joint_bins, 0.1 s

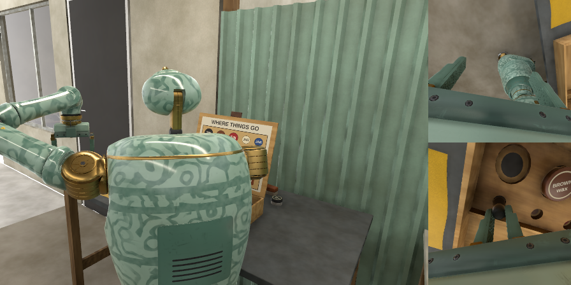R joints 84 25 -74 83 113 -119 118, 564 -128 67, 1 -1 -100, -38 -92 0, 20. L joints 138 60 -105 108 157 -126 92, 449 307 289, 0 0 -100, 0 -100 0, 110. Torso joints 253. Base. Camera -672 169 599, 91 -34 -23, -34 -94 4

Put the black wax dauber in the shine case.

127 128 128 127 127 129 127 32 128 128 128 128 128 128 128 255 128 128 128 128
